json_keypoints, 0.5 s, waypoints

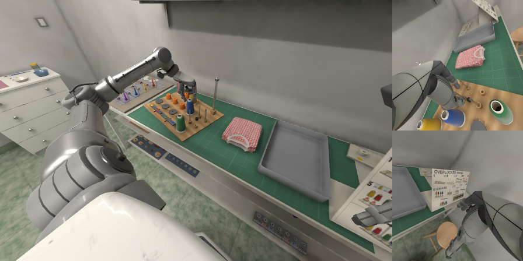R 349 -161 323, 0 0 -100, 54 -84 0, 104, tips 9 -10 133, 25 112 135, 7 113 135, -11 113 131. L 581 472 180, 3 -3 -100, -63 77 -4, 12, tips 15 -31 135, 16 -71 136, 6 -47 80, -11 -43 72. Base. Camera 118 53 553, 56 45 -70, 62 -78 0
{"right": {"points": [348.5, -161.2, 442.9, 315.4, -109.1, 322.8, 382.2, -213.2, 322.9], "thumb": [8.8, -10.0, 133.1], "index": [24.9, 112.3, 134.9], "middle": [6.5, 112.7, 135.3], "ring": [-11.4, 113.1, 131.3]}, "left": {"points": [577.6, 476.5, 299.7, 570.7, 484.9, 179.1, 590.9, 460.1, 180.5], "thumb": [15.2, -30.7, 134.7], "index": [16.4, -70.8, 135.7], "middle": [6.4, -46.9, 80.2], "ring": [-11.1, -43.2, 71.5]}, "base": [0.0, 0.0, 0.000]}

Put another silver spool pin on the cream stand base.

{"right": {"points": [348.7, -161.2, 442.8, 315.6, -109.1, 322.7, 382.4, -213.2, 322.9], "thumb": [8.8, -9.9, 133.1], "index": [24.9, 112.2, 134.9], "middle": [6.5, 112.7, 135.4], "ring": [-11.4, 113.0, 131.4]}, "left": {"points": [577.6, 477.3, 212.6, 570.9, 485.6, 92.0, 590.7, 461.3, 93.3], "thumb": [14.9, -31.1, 134.7], "index": [16.1, -70.6, 135.6], "middle": [6.3, -46.9, 80.3], "ring": [-11.2, -43.2, 71.6]}}
